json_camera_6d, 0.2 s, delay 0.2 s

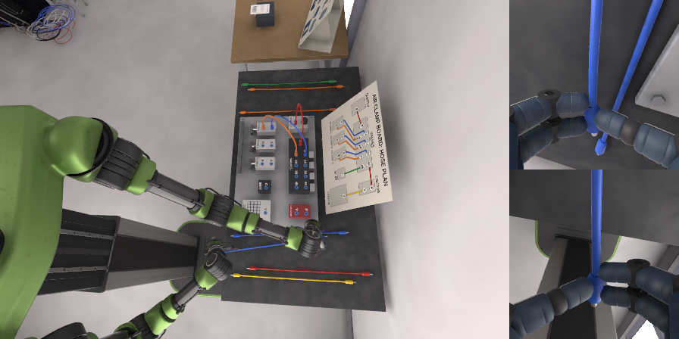R -168 370 1125, -11 43 90, 26 88 -39, 4, tips 0 -9 127, 12 12 131, -12 12 132. L 283 294 1105, 43 44 79, -5 -86 51, 4, tips 0 9 128, 12 -12 131, -12 -12 132. Base. Camera 2014, -11 -33 -94
{"right": {"position": [-0.168, 0.370, 1.125], "rotation": [0.960, -0.190, 0.208, 0.259, 0.884, -0.388], "gripper": 0.004, "thumb": [0.000, -0.009, 0.127], "index": [0.012, 0.012, 0.131], "middle": [-0.012, 0.012, 0.132]}, "left": {"position": [0.283, 0.294, 1.105], "rotation": [-0.902, 0.260, 0.344, -0.054, -0.859, 0.509], "gripper": 0.004, "thumb": [0.000, 0.009, 0.128], "index": [0.012, -0.012, 0.131], "middle": [-0.012, -0.012, 0.132]}, "base": [0.000, 0.000, 0.000]}

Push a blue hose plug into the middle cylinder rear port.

{"right": {"position": [-0.144, 0.402, 1.101], "rotation": [0.907, -0.422, -0.009, 0.383, 0.833, -0.400], "gripper": 0.000, "thumb": [0.000, -0.002, 0.123], "index": [0.012, 0.004, 0.127], "middle": [-0.012, 0.003, 0.127]}, "left": {"position": [0.275, 0.248, 1.074], "rotation": [-0.857, 0.513, 0.045, -0.280, -0.538, 0.795], "gripper": 0.000, "thumb": [0.000, 0.001, 0.124], "index": [0.012, -0.005, 0.127], "middle": [-0.012, -0.003, 0.127]}, "base": [0.000, 0.000, 0.000]}
